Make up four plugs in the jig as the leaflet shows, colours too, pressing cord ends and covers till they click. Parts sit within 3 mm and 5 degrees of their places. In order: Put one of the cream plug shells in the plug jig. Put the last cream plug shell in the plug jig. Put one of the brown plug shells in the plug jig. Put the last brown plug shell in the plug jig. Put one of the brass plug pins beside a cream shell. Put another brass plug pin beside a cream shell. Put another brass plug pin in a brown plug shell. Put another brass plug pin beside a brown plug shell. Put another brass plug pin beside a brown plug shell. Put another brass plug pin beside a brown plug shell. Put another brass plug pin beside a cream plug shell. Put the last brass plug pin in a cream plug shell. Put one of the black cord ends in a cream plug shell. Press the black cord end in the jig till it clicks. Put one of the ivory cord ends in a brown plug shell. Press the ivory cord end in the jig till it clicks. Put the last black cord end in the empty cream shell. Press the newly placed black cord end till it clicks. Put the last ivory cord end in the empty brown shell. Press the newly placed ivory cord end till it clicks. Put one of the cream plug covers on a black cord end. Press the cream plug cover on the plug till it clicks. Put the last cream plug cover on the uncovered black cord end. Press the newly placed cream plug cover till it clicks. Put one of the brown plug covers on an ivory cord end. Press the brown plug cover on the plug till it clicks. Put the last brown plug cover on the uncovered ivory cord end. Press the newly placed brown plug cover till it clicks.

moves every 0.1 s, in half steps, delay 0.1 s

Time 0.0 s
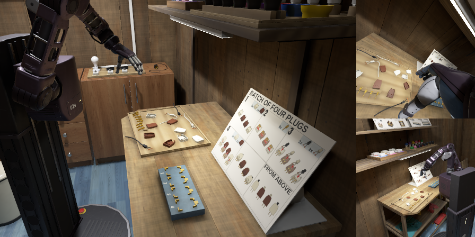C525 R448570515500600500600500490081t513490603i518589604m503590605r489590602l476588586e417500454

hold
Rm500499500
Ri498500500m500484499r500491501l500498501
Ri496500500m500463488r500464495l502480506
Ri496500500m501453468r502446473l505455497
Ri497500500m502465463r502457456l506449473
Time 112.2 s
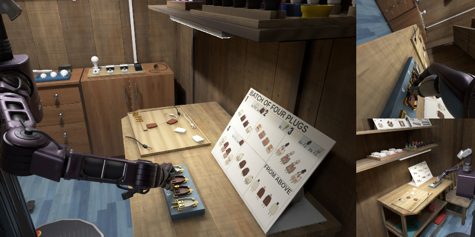C525 R492634411546587519487485598000t512536605i513547606m506537559r492535552l482534547e418574370

R498502499506496500500
R498502501
R499504502
R499506502
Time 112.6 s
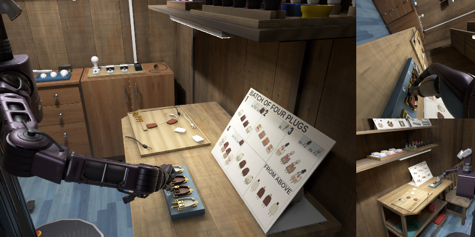C525 R492635410545586524484482597000t512536605i513547606m506537559r492535552l482534547e418575370

R496506501
hold
R496502501
R496502501
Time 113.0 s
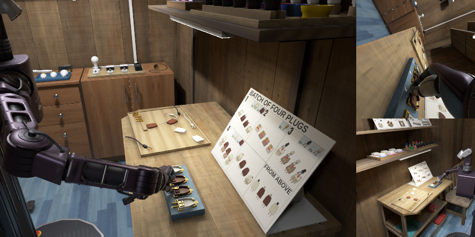C525 R492636410545586524484482597000t512536605i513547606m506537559r492535552l482534547e418576370

R498504501
R501504502
hold
hold
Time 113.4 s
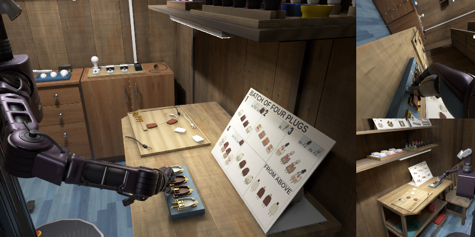C525 R492637410545586524484482597000t512536605i513547606m506537559r492535552l482534547e418576371

hold
Rt500502499i500498499
Rt500499500i500499500
Rt500498500i500502500
Rt500496500i499504500
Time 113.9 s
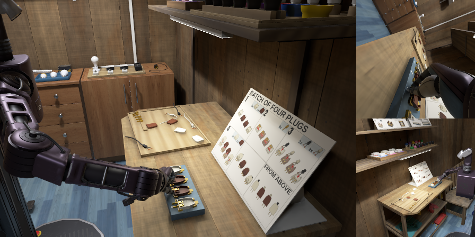C525 R492637410545586524484482597000t512535605i513547606m506537559r492535552l482534547e418576371

Rt500493499i499506499m500500501r500500501l500500501
Rt501494500i500503500m500500502r500500502
Rt501497500i500500499r500499502l500499502
Ri500498500m500500502r500500502
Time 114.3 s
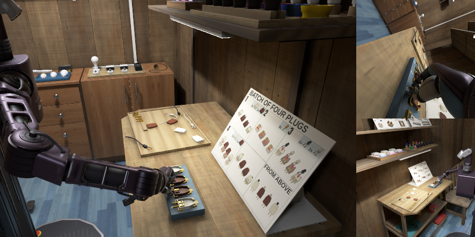C525 R492637410545586524484482597002t512529604i513551606m506537560r492534554l482534548e418576371

R498498501r500500502
R498494501m500500502l501500501
R499484502
R501474502
R501476502
